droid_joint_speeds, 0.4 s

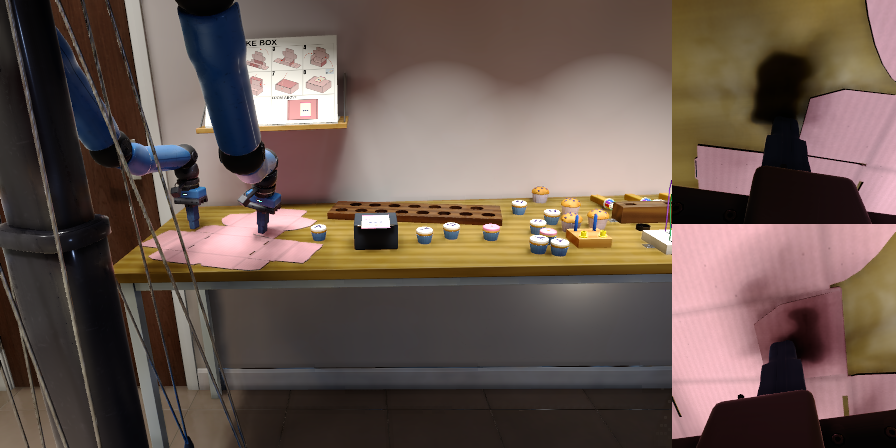R joints -21 24 58 9 -70 19, 570 5 23, 15 21 -97, 1 -98 -21, 0. L joints 5 24 58 0 -82 -4, 569 255 18, 0 0 -100, 0 -100 0, 0. Torso joints 789. Base. Camera -672 -720 493, 89 34 -31, 35 -94 -4

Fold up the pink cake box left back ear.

[0.00, 0.00, -0.01, 0.00, 0.00, 0.00, 1.00, -0.04, 0.02, -0.08, 0.00, 0.06, 0.04, 0.99, 0.000, 0.000, 0.000, 0.000]
